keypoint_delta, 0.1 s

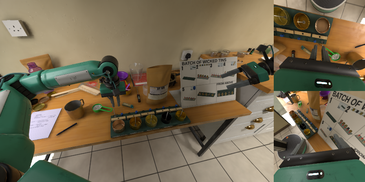R 449 285 443, -72 64 27, 35 0 94, 100. L -109 390 387, 1 100 -1, -98 0 -20, 16. Base. Head 18 38. Camera 518, 0 62 79, 100 0 0

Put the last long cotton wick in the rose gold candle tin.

R500500500 L481517509499500500499500500 B500500500 E499500
